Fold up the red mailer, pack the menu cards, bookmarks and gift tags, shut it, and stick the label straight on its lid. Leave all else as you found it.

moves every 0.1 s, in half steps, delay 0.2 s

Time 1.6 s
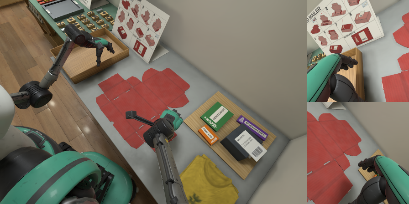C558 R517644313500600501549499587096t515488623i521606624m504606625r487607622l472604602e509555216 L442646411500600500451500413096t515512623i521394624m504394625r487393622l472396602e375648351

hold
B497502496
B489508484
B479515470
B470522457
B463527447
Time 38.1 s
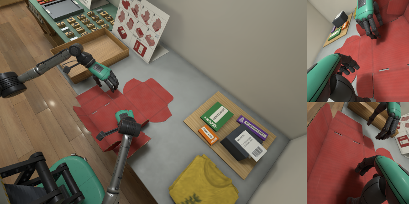C558 R470677326500600500464500593060t515510624i524584625m506585625r490540566l479539560e461644226 L445664377510599494411512543070t515496625i521411625m504411625r488410622l472408608e347641358

hold
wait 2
R498498496
hold
R498498498
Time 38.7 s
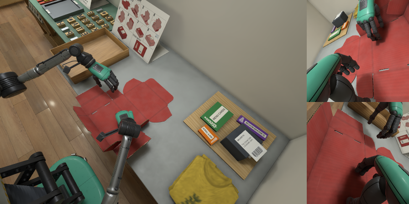C558 R470677326500600500464500593060t515510624i524584625m506585625r490540566l479539560e461644225 L445664377510599494411512543070t515496625i521411625m504411625r488410622l472408608e347641358

hold
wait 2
R500506500
R500510500
R500508500
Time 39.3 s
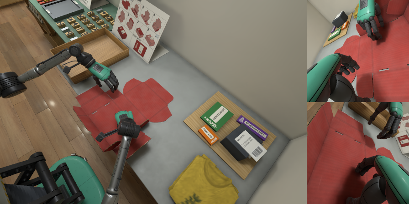C558 R470677326500600500464500593060t515510624i524584625m506585625r490540566l479539560e461644225 L445664377510599494411512543070t515496625i521411625m504411625r488410622l472408608e347641358

hold
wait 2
Lt500504500i499496500m500512497r500506499l500501500
Lt500509500i497490500m500534483r500527492l502516503
Lt500514499i495486499m501540465r502546469l506542493
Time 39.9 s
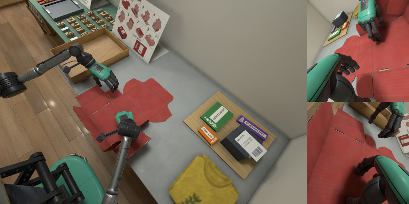C558 R470679326500600500464500593060t515510624i524584625m506585625r490540566l479539560e461645225 L445664377510599494411512543070t515496625i521410625m504411625r488410622l472408608e347641358

Rt500499501 Lt500512498i496489498m502527460r502539452l507551468
Lm501512473r502519460l503531453
Lm501504489l501508464
Lm500502493l499497485
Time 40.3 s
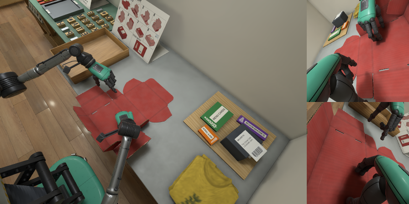C558 R470679326500600500464500593060t515510625i524584625m506585625r490540566l479539560e461645225 L445664377510599494411512543070t515510623i516396624m506454584r490459580l479461588e347641358

Lm500500495r500500498l501500497
R500504500t500499499 Lr500500498l501500498
R500508500 Lr500500498
R500512498 Lr500500498l500500498
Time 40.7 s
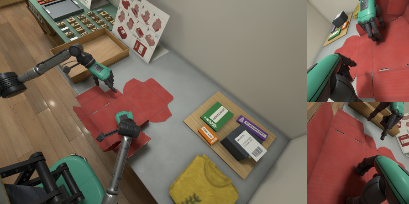C558 R470679326500600500464500593060t515510625i524584625m506585625r490540566l479539560e461645225 L445664377510599494411512543070t515512623i515397625m506457575r490460570l478461563e347641358

R500514498500500500500t500499500 Ll500500498
R500518498 Lr500499499
R500522498 Lr500499499
R500526498
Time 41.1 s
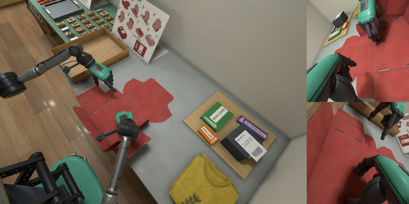C558 R470679326500600500464500593061t515509624i524584625m506584625r490540566l479539560e461645225 L445664377510599494411512543070t515512623i515397625m506456574r490460567l479461560e347641358

hold
R502528496i500501500
Rt501501501
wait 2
Ri500501500
Rt501501501
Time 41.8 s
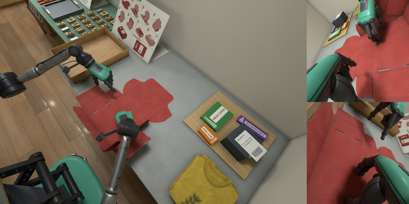C558 R470679326501600499464501593060t515509624i524584625m506584625r490540566l479539560e461644226 L445664377510599494411512543070t515512623i515396624m506456574r490460566l479461560e347641358

Ri500502500m500501501
hold
Rt500501500
hold
Rt500502500i500498500m500499500
Rt500507500i500495500m500497500r500500498l500500498
Rt500508500m500496500r500500497
Rt500506500i500497500m500497500l501500497
Rt500505500m500498500r500500497
Rt500504500i500499500r500500497l500500498
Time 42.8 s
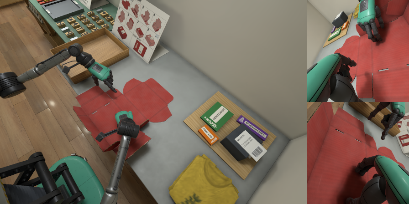C558 R470679326501600500464501593060t515508624i524584625m506583625r490540564l479539558e461644226 L445664377510599494411512543070t515512623i515396624m506456574r490460566l479461560e347641358

Rt500503500m500500501r500501498l500501498
Rr499501500l500501500
Rm500501500l500500501
Rt500502500r500500502
Rl500499501
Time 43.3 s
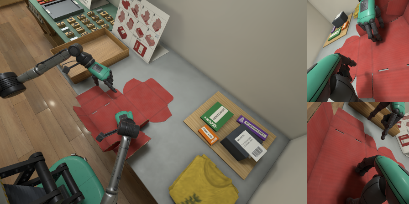C558 R470679326501600500464500593060t515508624i524584625m506583625r490541562l479540556e461645226 L445664377510599494411512543070t515512623i515396624m506456574r490460566l479461560e347641358

R500528498r500500502l500500501
Rt500502501
Ri500500501l501500501
hold
Rr500500501
Ri500501500l500500501
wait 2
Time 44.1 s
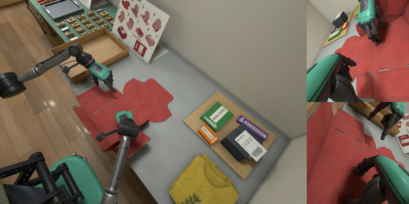C558 R470679327501600500464500593060t515508624i524583625m506584625r490541565l479539559e461645226 L445664377510599494411512543070t515512623i515396624m506456574r490460566l479461560e347641358

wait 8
L507526516500504500500t500489502i499505501
L512548527502508500500t500485501i499510501
L514546523502510500500t500485497i500512500
L511532513500512500500t500488491
